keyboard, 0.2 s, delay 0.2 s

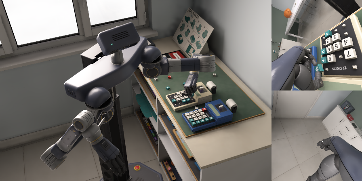R -172 1085 876, 0 100 0, 80 -1 -59, 96, tips 15 -12 123, 21 106 124, 4 106 125, -13 107 122, -28 104 102. L 274 1326 1593, 27 93 -26, 69 0 72, 8, tips 17 -30 107, 18 -61 109, 7 -45 63, -10 -43 56, -22 -42 51. Base. Camera 1406, -4 62 78, 100 7 0

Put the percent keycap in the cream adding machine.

L> d1 f3 q18 x8
